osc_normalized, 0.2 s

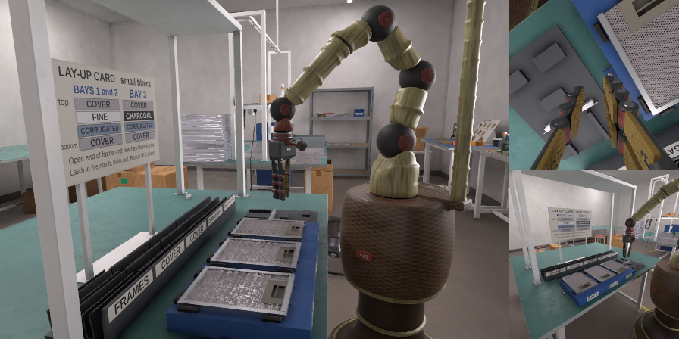R 377 -211 878, 1 0 -100, 99 13 1, 25. Base. Camera 1150 582 1152, -63 -76 -17, -77 64 -2

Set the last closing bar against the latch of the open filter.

[-0.035, -0.078, -0.001, 0.006, -0.001, -0.493, 0.62, 0.000, 0.000, 0.000]
